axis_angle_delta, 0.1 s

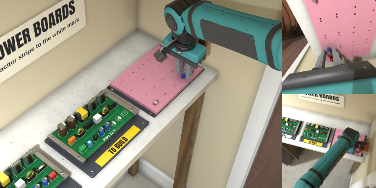R 717 -176 24, 2 -16 -99, 99 14 0, 22. Camera 173 539 873, 48 -48 -73, -68 -73 3

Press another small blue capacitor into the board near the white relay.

position: 0.0 -0.1 -0.7; rotation: 0.04 -0.96 0.26 0.1
